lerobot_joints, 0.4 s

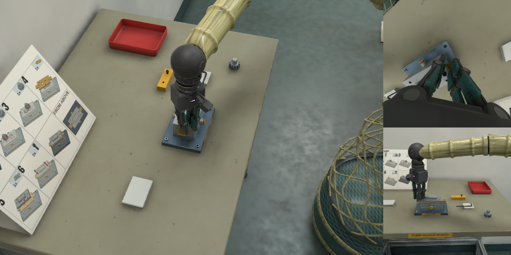R joints 112 5 67 66 118 81 -58, 866 140 96, 1 0 -100, 93 38 1, 14. Torso joints 505. Camera 931 1039 1132, -6 -65 -76, -100 8 0
{"j1.pos": 111.7, "j2.pos": 4.5, "j3.pos": 67.3, "j4.pos": 65.5, "j5.pos": 118.2, "j6.pos": 81.0, "j7.pos": -57.7, "grip.pos": 13, "t1.pos": 504.7}

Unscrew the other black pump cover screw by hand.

{"j1.pos": 113.9, "j2.pos": 1.7, "j3.pos": 60.7, "j4.pos": 61.4, "j5.pos": 124.9, "j6.pos": 79.0, "j7.pos": -11.7, "grip.pos": 20, "t1.pos": 505.3}
